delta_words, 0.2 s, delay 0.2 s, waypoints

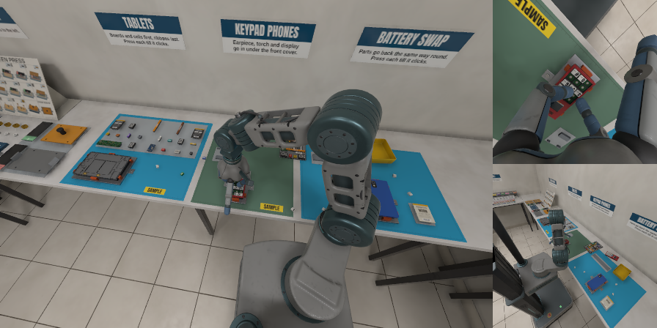R -44 626 366, 0 100 0, -98 0 17, 13, tips 0 -16 158, 124 0 138, 0 15 157, -124 0 138. Base. Camera 693, 0 81 59, 100 0 0

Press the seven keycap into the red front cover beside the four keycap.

R right 84 up 9 away 8 cw 13 open 2t500499500i499500500m500502500r500500500 B500500500
